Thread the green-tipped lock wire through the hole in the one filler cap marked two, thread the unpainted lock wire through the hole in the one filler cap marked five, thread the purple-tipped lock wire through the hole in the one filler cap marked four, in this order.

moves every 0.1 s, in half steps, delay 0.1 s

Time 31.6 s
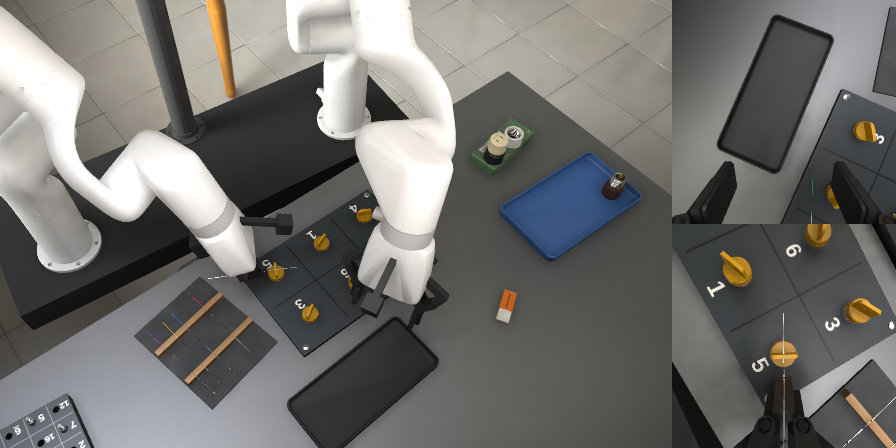C556 R466737389530595497516492402001e362633426 L520726364486594469411502546089e510638482

hold
R500500500
hold
hold
R500500500500500500511
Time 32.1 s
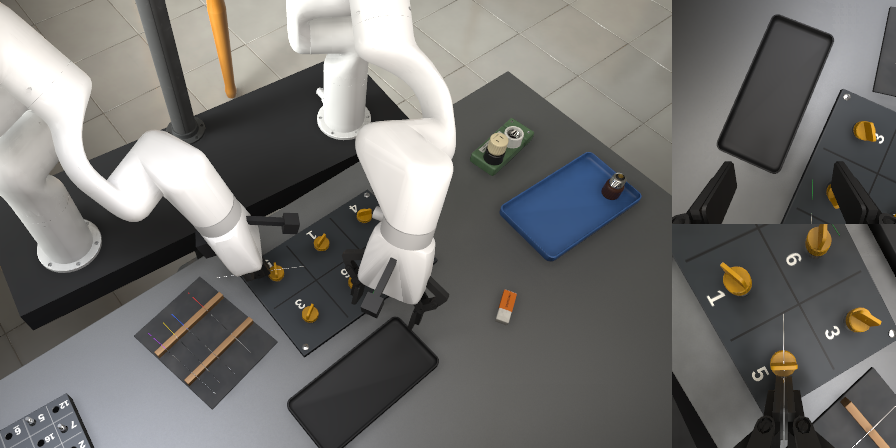C556 R468737389530595497516492402001e363633425 L520726364486594469411502546089e510638482

hold
hold
hold
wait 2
R500490500 L505500508
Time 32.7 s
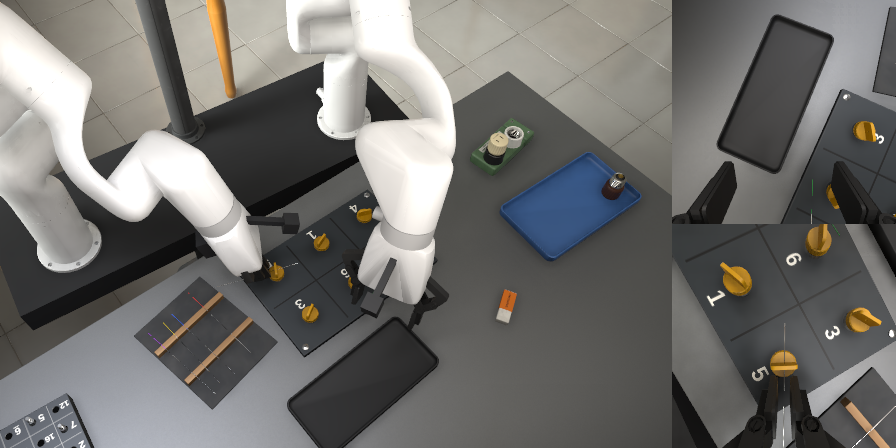C556 R468737389530595497516492402012e363633425 L520726364486594469411502546089e510638482

R500478500 L511500521500498500500
R498460497499502498500 L527500552501496497500
R491454489500506500500 L541500581502494496500
R473462470503518501500 L555498605501494494500
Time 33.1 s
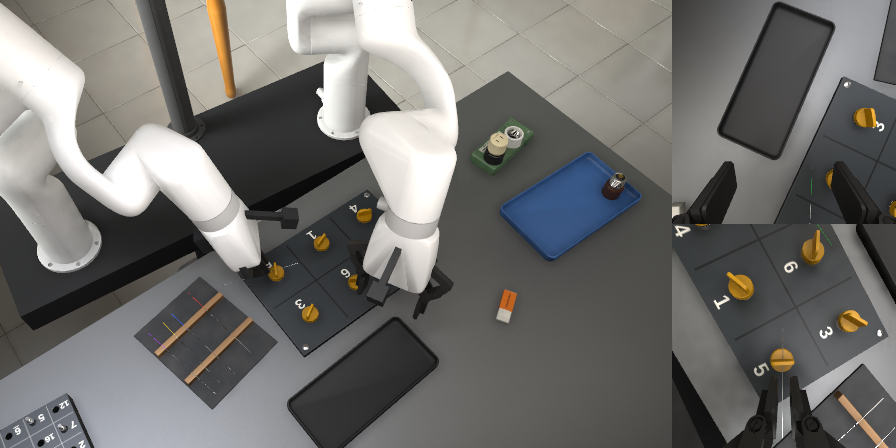C556 R468731388531595496515491401012e361633426 L523726371488594469411503545089e510637486

R453480447506534501500 L560498614501494494500
R432496425507548503500 L560500621504492495500
R423498412506554501500 L562498620504492495500
R413500404507558500500 L561498622504492495500e495500601
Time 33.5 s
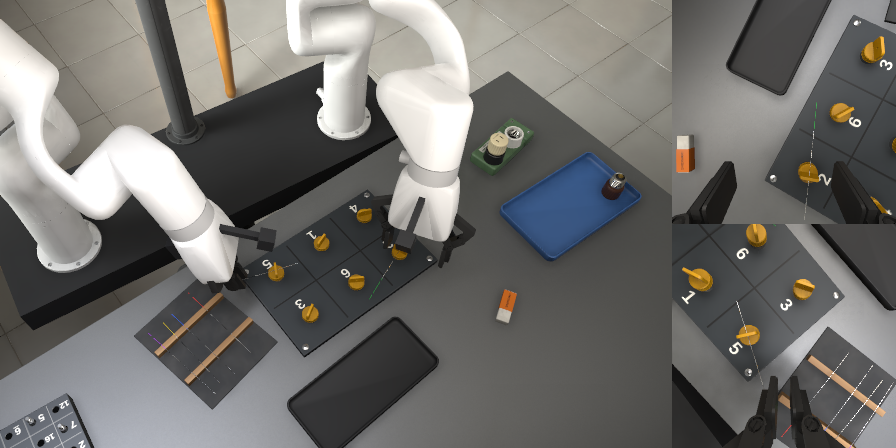C556 R458727377529595492490495401012e355634430 L535725393493595470409506540089e509633504

R413500404506560498500 L560500621503492493500
R420504411504556499500 L560498621503492493500
R430504422503550498500 L560500616504492495500
R449506445502536499500 L558498610504492495500
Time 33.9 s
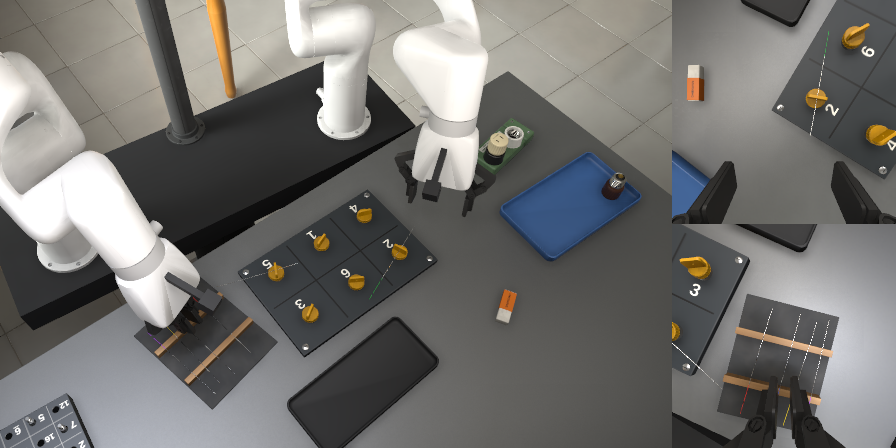C556 R441728358525596485452499412012e352635435 L547725418499595470407510535089e507634525

R472502468500520500500 L551500600504494495500
R491502489 L536498570502496496500
R497500495500502500500 L522498541
hold
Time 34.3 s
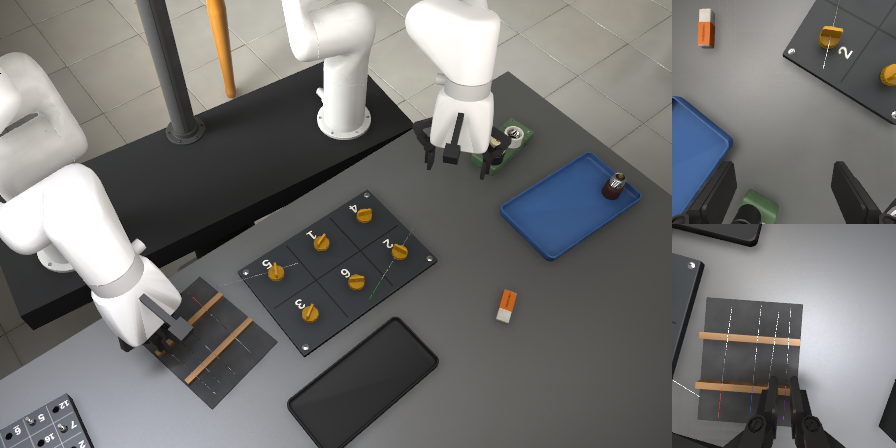C556 R435728352524596483441500419012e353635435 L556725435503596471406512532089e501638539

L503500505
hold
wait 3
L502500499
hold
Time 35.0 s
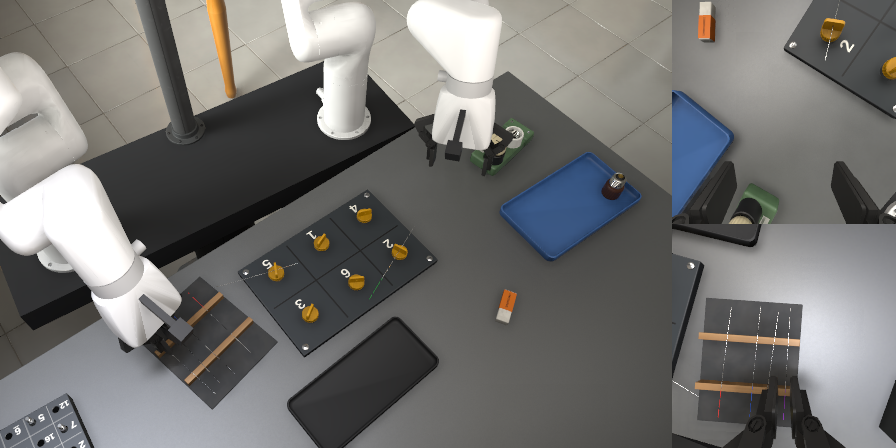C556 R435728352524596483441500419012e353635435 L557725436503596472406512532089e501639540

hold
hold
R505504497500502500500
R509510492500504500500
R513526487500508500500
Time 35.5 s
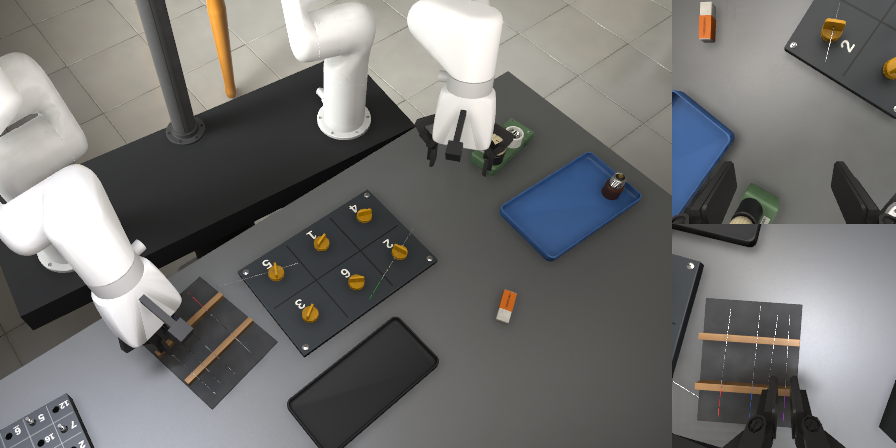C556 R436728352524596483440500420012e354635435 L557725436503596472406512532089e501639539

R513538484497508499500
R511548488498506501500
R504546492
R501534497
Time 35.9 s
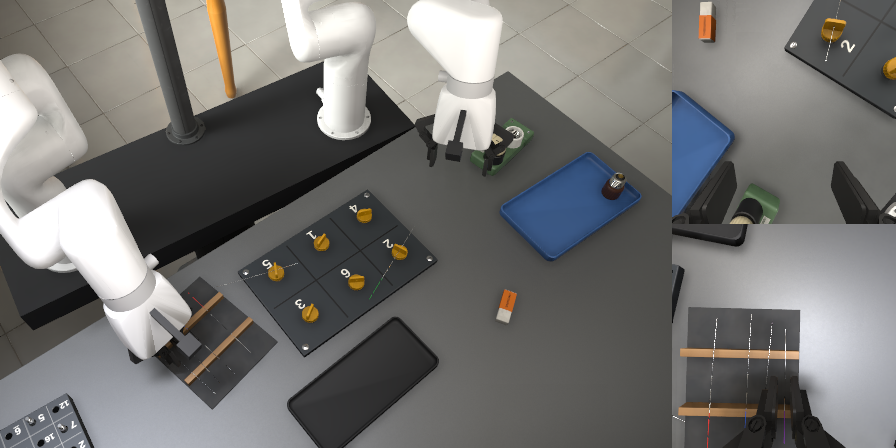C556 R438735349523596481437500423012e360633430 L557725436503596472406512532089e501639539

R500520500
hold
hold
hold
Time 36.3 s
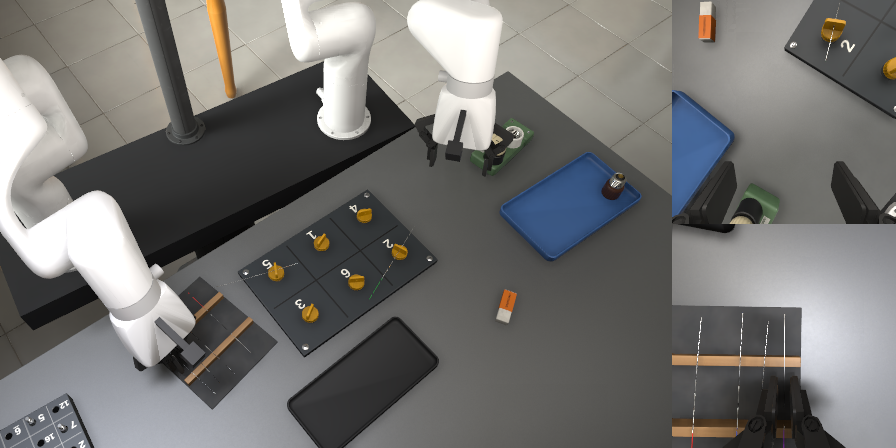C556 R438740349523596481436500423012e363633427 L557725436503596472406512532089e501639539

R500500500500500500488
hold
hold
hold
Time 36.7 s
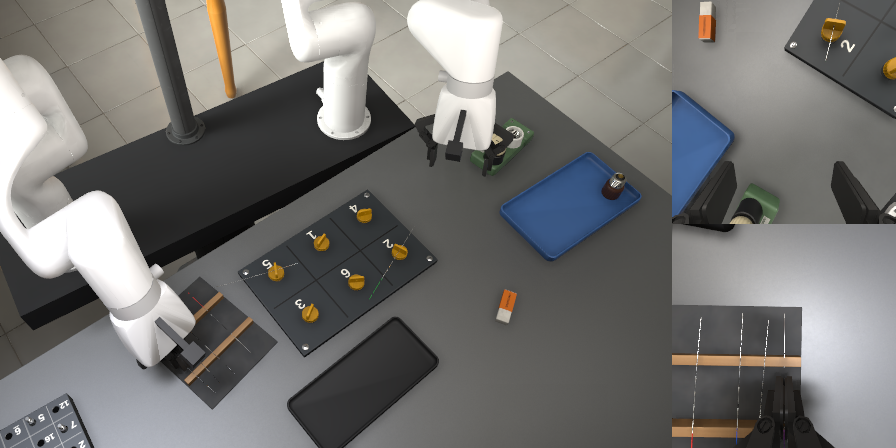C556 R438740349523596481436500423001e363633427 L557725436503596472406512532089e501639539

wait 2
R500490500
R500478500
R504454502499502498500
R508440509
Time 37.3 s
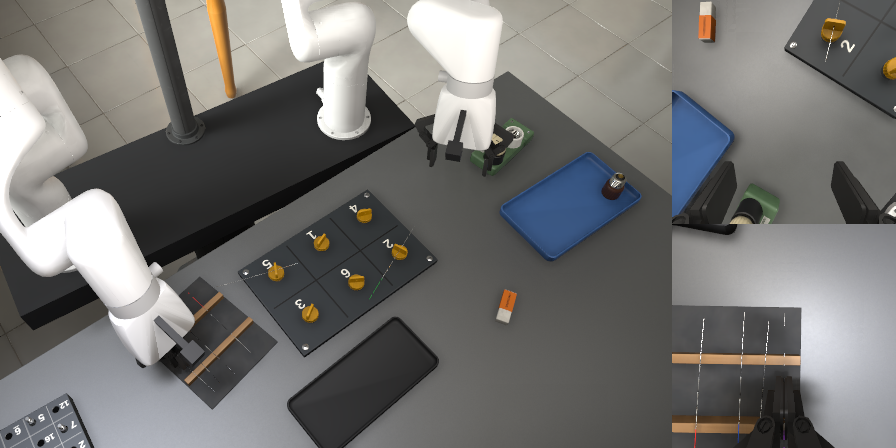C556 R438738349523595481436500423001e361633428 L557725436503596472406512532089e501639539

R525442531502506499500
R542466556503510498500
R561486582503514498500
R569494594503518498500
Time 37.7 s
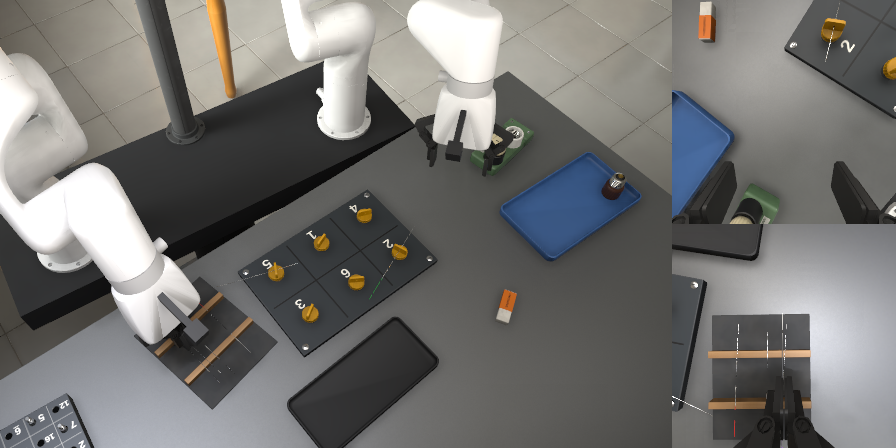C556 R443728355523595481433501426001e357634434 L557725436503596472406512532089e501639539

R574500602503520498500
R577500603502520496500
R577502603504518495500
R577500603503518493500
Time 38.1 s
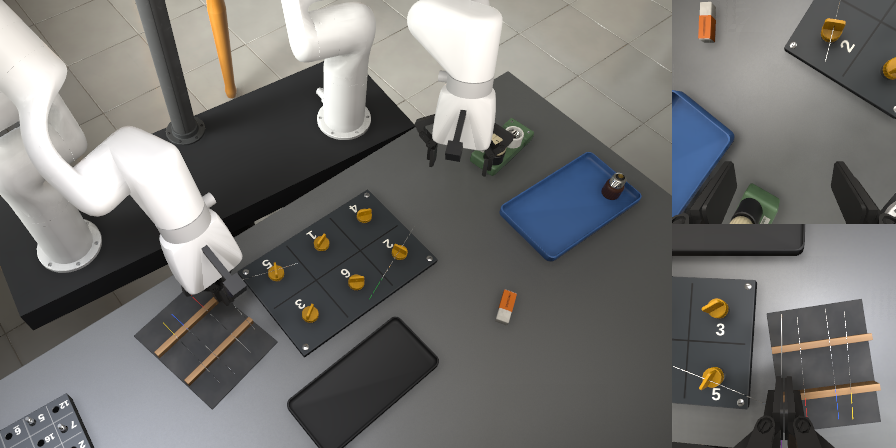C556 R457728375522595479424504435001e358634437 L557725436503596472406512532089e501639539

R577498603503520493500
R577500603504520495500
R576500601504520495500
R574502602502518496500 L499500498
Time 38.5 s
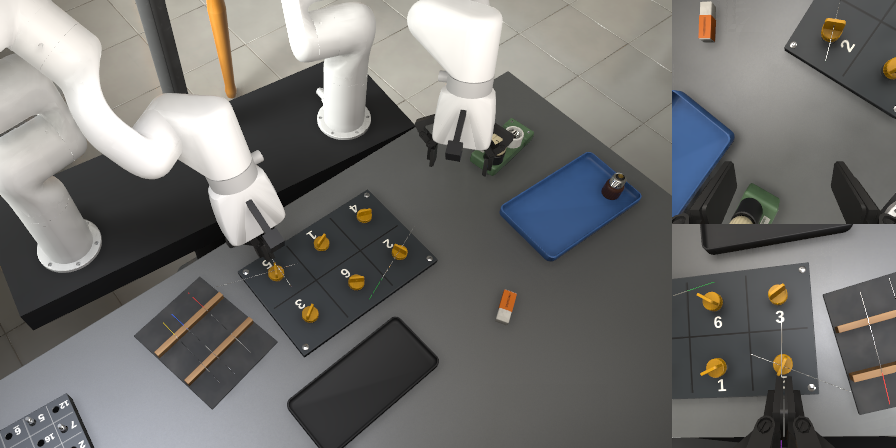C556 R473727395523595478416508446001e364634435 L557725436503596472406512532089e501639539

R578498604501518494500
R579498602504520495500
R577500603504520495500
R576500601503520493500
